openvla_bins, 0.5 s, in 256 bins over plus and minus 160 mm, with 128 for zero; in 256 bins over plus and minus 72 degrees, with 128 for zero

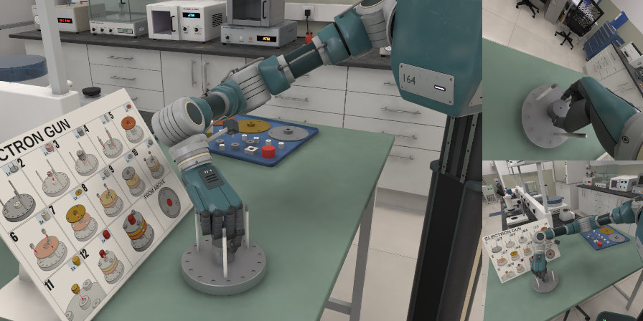R -30 140 814, 2 92 40, 62 31 -72, 23, tips 17 20 124, 14 73 125, 7 45 69, -10 42 62, -21 41 56. Base. Camera 523, -1 -91 -41

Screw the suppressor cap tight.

128 128 128 128 128 128 44 109 135 128 146 121 128 128 128 128 128 128 128 128 128 128 128 128 128
